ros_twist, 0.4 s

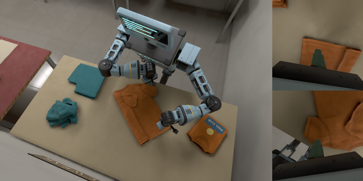R 254 62 85, 0 1 -100, 86 -51 0, 0. L 506 312 76, -1 -1 -100, 86 -51 0, 0. Base. Camera 846 328 1239, -38 -25 -89, -51 86 -3

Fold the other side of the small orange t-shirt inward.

right_twist: {linear: {x: 0.000, y: 0.000, z: 0.000}, angular: {x: 0.00, y: 0.00, z: 0.00}}
right_gripper: {position: 0.000}
left_twist: {linear: {x: 0.000, y: 0.000, z: 0.000}, angular: {x: 0.00, y: 0.00, z: 0.00}}
left_gripper: {position: 0.000}
cmd_vel: {linear: {x: -0.154, y: 0.073}, angular: {z: 0.002}}
